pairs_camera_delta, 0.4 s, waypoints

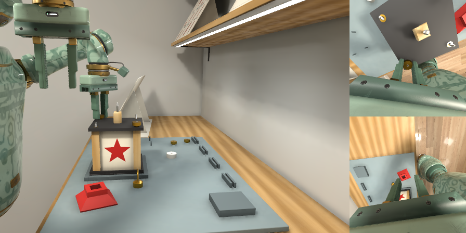R -201 -61 475, -2 98 18, -96 3 -26, 35. L -230 -6 849, -1 98 18, -51 15 -85, 22. Base. Camera 322, 2 -98 -18

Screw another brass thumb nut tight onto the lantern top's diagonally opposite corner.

R: position x=-1 y=+0 z=+1 | L: position x=+0 y=+0 z=+1 rotation rx=+0.7 ry=-33.0 rz=-5.9 grip=+11 | base forward=+0 left=+0 turn_left=+0.0
